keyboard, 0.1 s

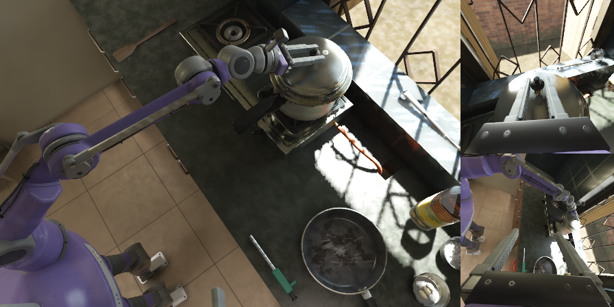R -88 494 -48, -15 58 80, 79 -41 45, 80. L 173 711 548, 87 36 33, 35 0 -93, 27. Camera 1033, -7 93 36, 100 8 0

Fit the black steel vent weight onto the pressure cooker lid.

L> z25
